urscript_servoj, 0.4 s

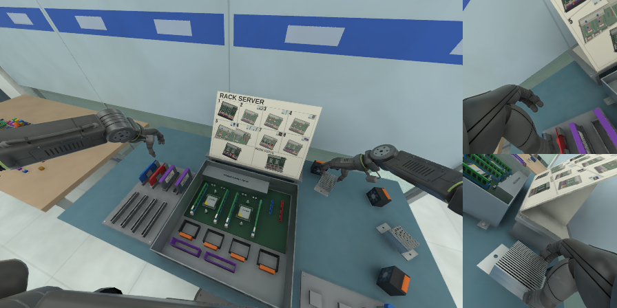R joints 76 59 -101 61 134 -50 -75, 565 -394 84, 0 0 -100, 58 82 0, 50, tips 12 10 104, 20 73 105, 5 73 105, -8 35 47, -18 34 43. L joints 108 70 -118 108 64 -50 50, 546 330 217, 0 0 -100, -100 -1 0, 58, tips 13 -4 105, 20 -75 105, 6 -74 105, -8 -34 56, -18 -33 50. Torso joints 771. Base. Camera 135 6 636, 69 6 -72, 8 -100 0
servoj([1.3280, 1.0235, -1.7603, 1.0562, 2.3400, -0.8640, -1.3041]) # right
rq_move(96) # right
set_thumb([0.012, 0.010, 0.104]) # right
set_index([0.020, 0.073, 0.105]) # right
set_middle([0.005, 0.073, 0.105]) # right
set_ring([-0.008, 0.035, 0.047]) # right
set_little([-0.018, 0.034, 0.043]) # right
servoj([1.8936, 1.2171, -2.0609, 1.8876, 1.1254, -0.8733, 0.8708]) # left
rq_move(73) # left
set_thumb([0.013, -0.004, 0.105]) # left
set_index([0.020, -0.075, 0.105]) # left
set_middle([0.006, -0.074, 0.105]) # left
set_ring([-0.008, -0.034, 0.056]) # left
set_little([-0.018, -0.033, 0.050]) # left
set_torso([0.771])
set_base([0.000, 0.000, 0.0000])

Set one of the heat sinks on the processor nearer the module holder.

servoj([1.6044, 1.1393, -1.7760, 1.2754, 2.1862, -1.0107, -1.0292]) # right
rq_move(144) # right
set_thumb([0.015, 0.040, 0.097]) # right
set_index([0.019, 0.056, 0.104]) # right
set_middle([0.005, 0.058, 0.102]) # right
set_little([-0.018, 0.035, 0.043]) # right
servoj([1.8900, 1.2164, -2.0626, 1.8865, 1.1214, -0.8692, 0.8735]) # left
rq_move(72) # left
set_torso([0.773])
set_base([0.000, 0.000, 0.0002])
